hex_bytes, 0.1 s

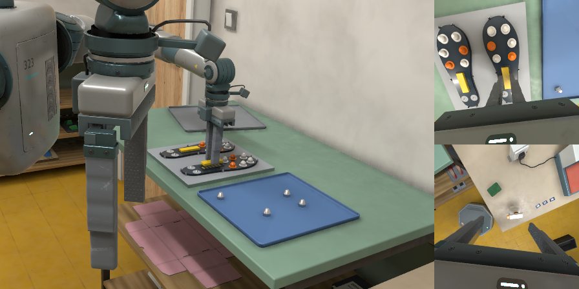R -85 274 470, 0 100 0, -5 0 -100, 128. L 24 550 1334, -1 100 0, 53 1 -85, 19. Base. Camera 595, 2 36 93, 100 -7 0

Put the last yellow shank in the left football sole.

8008008008008008000007F77FF826800800800FFF800800800
